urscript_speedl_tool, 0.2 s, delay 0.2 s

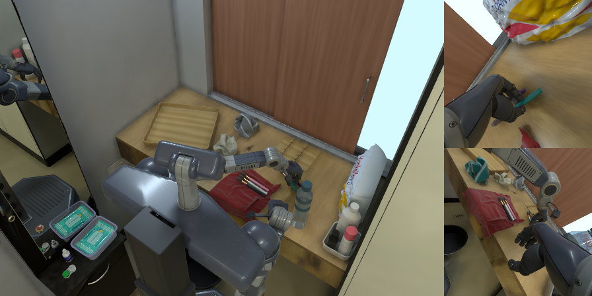R 179 1321 892, 1 100 8, 9 -9 99, 40, tips 15 19 124, 21 74 126, 4 74 125, -12 75 122, -28 77 109. L 302 1409 1147, 1 100 0, -92 1 -39, 8, tips 16 -33 124, 21 -56 126, 4 -57 125, -13 -54 122, -28 -53 109. Base. Camera 2235, -1 72 70, 100 1 0

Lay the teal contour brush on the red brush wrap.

speedl(in_tool([0.000, 0.000, 0.000, 0.00, 0.00, 0.00]), a=5) # right
rq_move(148) # right
set_thumb([0.000, 0.000, 0.000]) # right
set_index([0.000, 0.000, 0.000]) # right
set_middle([0.000, 0.000, 0.000]) # right
set_ring([0.000, 0.000, 0.000]) # right
set_little([0.000, 0.000, 0.000]) # right
speedl(in_tool([-0.025, 0.063, -0.073, 0.01, 0.00, -0.21]), a=5) # left
rq_move(255) # left
set_thumb([0.000, 0.000, 0.000]) # left
set_index([0.000, 0.000, 0.000]) # left
set_middle([0.000, 0.000, 0.000]) # left
set_ring([0.000, 0.000, 0.000]) # left
set_little([0.000, 0.000, 0.000]) # left
set_base([0.000, 0.000, 0.00])
